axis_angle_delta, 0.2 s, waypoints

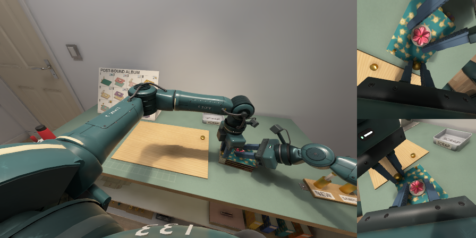R 513 -26 58, 19 80 -56, 97 -23 0, 40. L 473 31 58, 0 1 -100, -86 -51 0, 20. Base. Head 29 36. Camera 106 43 453, 71 39 -59, 49 -87 0

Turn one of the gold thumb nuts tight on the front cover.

right position: 0.0 0.0 0.0; rotation: -0.28 -0.02 0.96 0.4; gripper: 3.1
left position: 0.0 0.0 -0.1; rotation: -0.01 0.02 -1.00 27.0; gripper: 0.0
base: 0.0 -0.1 0.0
head: -0.6 0.0
